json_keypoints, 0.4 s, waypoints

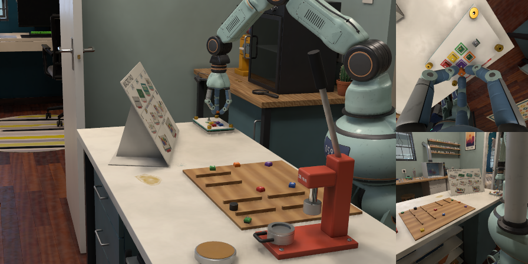R 294 -488 75, 0 1 -100, -97 -26 0, 15, tips 0 -16 147, 14 7 147, -13 8 147. Base. Camera 1094 1587 590, -32 -91 -26, -95 32 2
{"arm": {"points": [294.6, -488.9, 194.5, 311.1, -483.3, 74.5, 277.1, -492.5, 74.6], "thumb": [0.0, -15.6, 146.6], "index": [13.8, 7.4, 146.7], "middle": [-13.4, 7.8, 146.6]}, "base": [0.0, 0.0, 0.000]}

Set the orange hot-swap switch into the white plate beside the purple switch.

{"arm": {"points": [290.0, -511.2, 169.9, 299.6, -508.8, 49.8, 279.7, -513.6, 49.9], "thumb": [0.0, -13.5, 145.5], "index": [10.1, 5.5, 145.2], "middle": [-9.5, 5.6, 144.8]}}
